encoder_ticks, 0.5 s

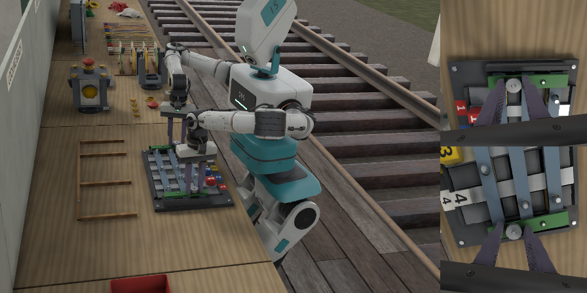R joints 101 56 -99 135 -85 85 -163, 319 -197 60, 0 0 -100, 88 -48 0, 38. L joints 117 40 -118 121 103 -71 161, 378 156 61, 1 -1 -100, 100 -3 1, 32. Torso joints 281. Base. Camera 935 1510 953, -38 -81 -44, -92 40 7
3201,2682,919,3578,1076,3020,191,38,3380,2501,704,3419,3221,1239,3885,32,281,0,0,2048

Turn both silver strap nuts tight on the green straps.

3205,2683,923,3578,1083,3025,190,0,3383,2502,707,3418,3225,1235,3884,0,281,0,0,2048
